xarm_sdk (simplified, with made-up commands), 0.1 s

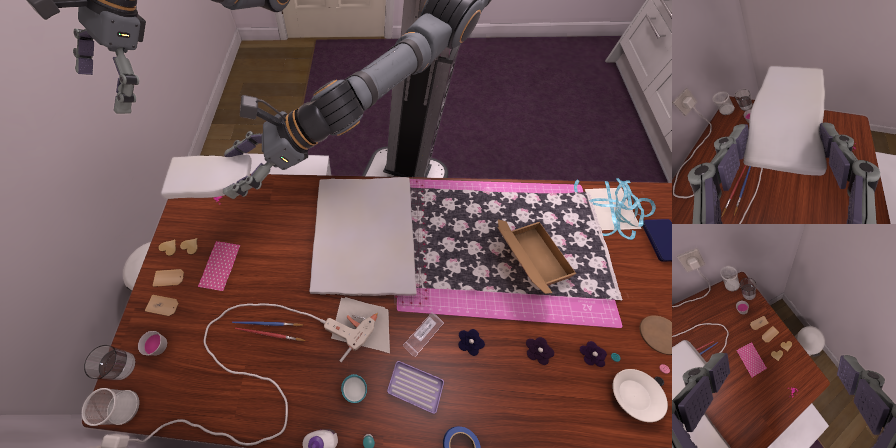R 747 -375 582, 52 -34 -78, -35 -92 16, 106. L 752 -148 472, 45 -75 -49, -86 -51 0, 74. Camera 1012 212 959, -41 -26 -87, -40 91 -8
right.set_servo_cartesian([746.7, -375.1, 582.3, 168.1, -36.9, -13.6])
right.set_gripper_position(850)
left.set_servo_cartesian([752.1, -148.4, 471.9, -179.9, -60.7, -59.2])
left.set_gripper_position(591)

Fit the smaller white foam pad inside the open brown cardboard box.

right.set_servo_cartesian([746.7, -375.0, 582.6, 168.1, -36.8, -13.6])
left.set_servo_cartesian([766.3, -124.8, 474.0, -179.4, -64.1, -56.1])
left.set_gripper_position(585)
